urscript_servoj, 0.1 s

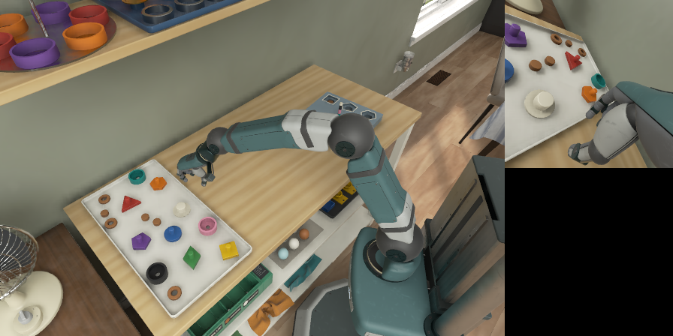R joints 12 26 92 25 -10, 676 -121 81, -1 -10 -99, 100 -7 0, 31, tips 15 15 124, 15 79 125, 6 43 74. Torso joints 492. Base. Camera 315 545 898, 17 -67 -72, -97 -22 -2
servoj([0.2088, 0.4591, 1.5974, 0.4343, -0.1726])
rq_move(173)
set_thumb([0.015, 0.015, 0.124])
set_index([0.015, 0.079, 0.125])
set_middle([0.006, 0.043, 0.074])
set_torso([0.492])
set_base([0.000, 0.000, 0.0000])

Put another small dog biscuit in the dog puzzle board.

servoj([0.1235, 0.5235, 1.5020, 0.4590, -0.1789])
rq_move(172)
set_middle([0.006, 0.043, 0.073])
set_base([0.000, 0.000, -0.0003])
